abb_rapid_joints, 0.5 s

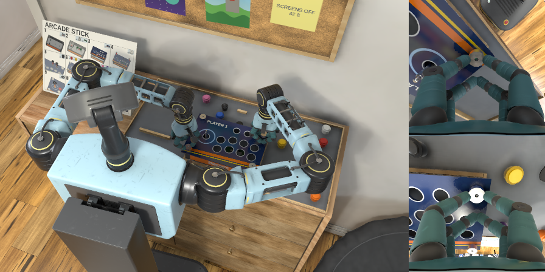R joints 82 68 -86 105 86 -87 128, 460 -323 88, 0 0 -100, -1 -100 0, 17, tips 18 -16 131, 19 17 131, -19 5 126, -19 -5 126. L joints 93 8 -98 100 -89 82 -138, 369 -59 89, 0 0 -100, -65 76 0, 17, tips 19 16 130, 19 -17 131, -19 -5 127, -19 6 127. Torso joints 807. Base. Camera -392 -354 1227, 57 17 -81, 26 -96 -1
T_ROB_R: MoveAbsJ [81.7,68.2,-86.3,105.3,85.7,-87.0,127.6], vmax, fine, tool0;
T_ROB_R: g_MoveTo 16.8;
T_ROB_R: Set_thumb [18.0,-16.2,130.5];
T_ROB_R: Set_index [18.6,16.8,130.6];
T_ROB_R: Set_middle [-18.6,5.3,126.4];
T_ROB_R: Set_ring [-18.6,-5.1,126.4];
T_ROB_L: MoveAbsJ [92.7,7.7,-98.3,99.6,-88.8,81.7,-137.6], vmax, fine, tool0;
T_ROB_L: g_MoveTo 16.6;
T_ROB_L: Set_thumb [19.0,15.8,129.9];
T_ROB_L: Set_index [18.6,-17.0,131.4];
T_ROB_L: Set_middle [-18.6,-4.8,127.0];
T_ROB_L: Set_ring [-18.6,5.5,126.8];
Set_torso [806.6];
Set_base [0.0,0.0,0.0];

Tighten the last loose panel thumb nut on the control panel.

T_ROB_R: MoveAbsJ [81.8,68.3,-86.2,105.4,85.7,-87.1,128.1], vmax, fine, tool0;
T_ROB_R: g_MoveTo 1.6;
T_ROB_R: Set_thumb [19.0,4.2,121.3];
T_ROB_R: Set_index [16.6,-15.2,112.6];
T_ROB_R: Set_middle [-18.6,-12.0,116.1];
T_ROB_R: Set_ring [-18.6,12.1,116.1];
T_ROB_L: MoveAbsJ [92.2,6.2,-98.0,97.4,-88.9,82.1,-165.3], vmax, fine, tool0;
T_ROB_L: g_MoveTo 1.6;
T_ROB_L: Set_thumb [18.3,-4.1,120.5];
T_ROB_L: Set_index [19.6,16.0,113.4];
T_ROB_L: Set_middle [-18.6,14.0,115.2];
T_ROB_L: Set_ring [-18.6,-13.0,115.6];
Set_base [0.0,-0.1,0.0];
